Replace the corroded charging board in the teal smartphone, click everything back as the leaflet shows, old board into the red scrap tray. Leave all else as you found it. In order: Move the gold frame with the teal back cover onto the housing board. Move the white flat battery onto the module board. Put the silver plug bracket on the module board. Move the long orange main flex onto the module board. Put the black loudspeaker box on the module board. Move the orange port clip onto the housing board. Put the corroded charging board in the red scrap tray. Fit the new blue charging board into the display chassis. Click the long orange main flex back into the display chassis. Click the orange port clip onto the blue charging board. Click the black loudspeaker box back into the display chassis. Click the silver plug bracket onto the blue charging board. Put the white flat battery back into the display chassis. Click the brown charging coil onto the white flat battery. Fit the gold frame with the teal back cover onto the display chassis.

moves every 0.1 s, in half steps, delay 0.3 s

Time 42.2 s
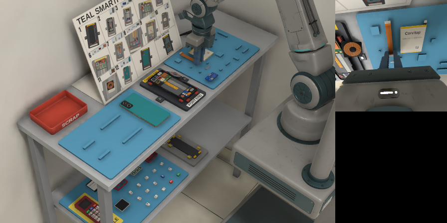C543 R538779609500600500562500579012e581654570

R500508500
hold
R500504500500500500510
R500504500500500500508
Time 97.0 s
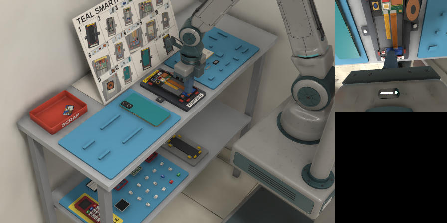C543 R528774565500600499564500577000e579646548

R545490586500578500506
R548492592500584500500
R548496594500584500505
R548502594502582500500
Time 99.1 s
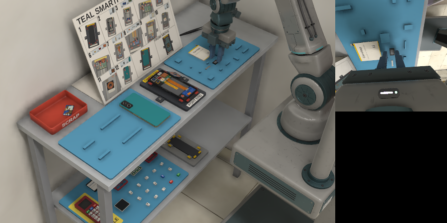C543 R553779613499600500578501437021e579652564

R500502500
R500502500500500500488
R500500500
hold
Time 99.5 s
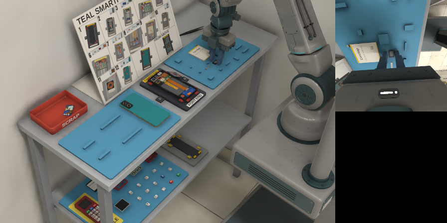C543 R553781613499600500578501438021e578653565

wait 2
R500498500
R500494500
R500486500
R500480498
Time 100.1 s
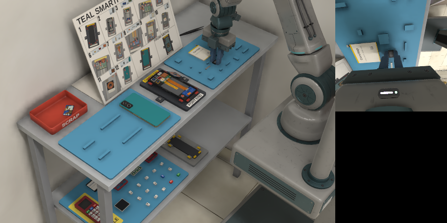C543 R553781613499600500578501438014e578653565

R497480492
R494480485
R483478464
R472474443
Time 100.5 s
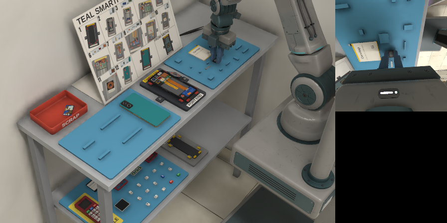C543 R553778612499600500578501438014e580651563

R460476421
R454484406
R449492396498498500500
R448498394
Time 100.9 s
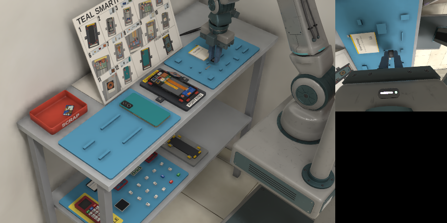C543 R549773604499600500578501438014e581647555

R451506398e493496463
R454510406e487498469
R461512423e486502476
R472510443
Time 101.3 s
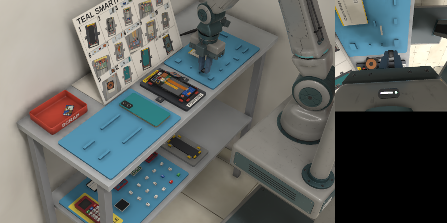C543 R539772583499600499579500439014e580645545

R483508466
R491504483
hold
R500502500
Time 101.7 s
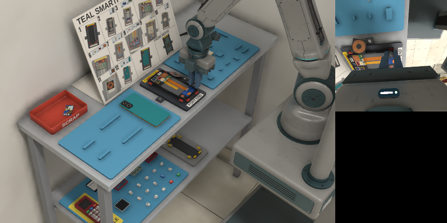C543 R532774569499600499579500439014e577646541

hold
hold
hold
R500502500
R498504500
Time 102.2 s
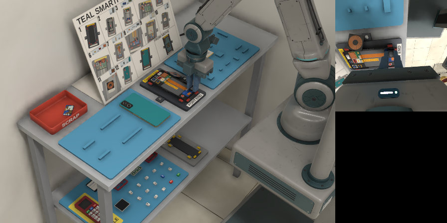C543 R531775568499600499579500439014e577646541

R498506500
R498506502
hold
R500502500500500500510
R500502500500500500506
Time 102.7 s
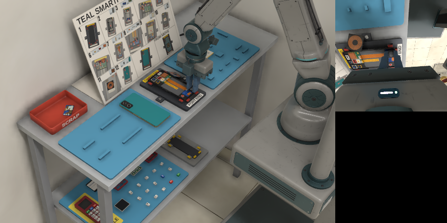C543 R531776568499600499579500439014e576646541

hold
R500496500
R500494500
R500494500
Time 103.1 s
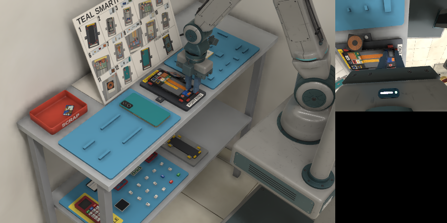C543 R531776568499600499579500439020e575646541

R498496502
hold
hold
hold
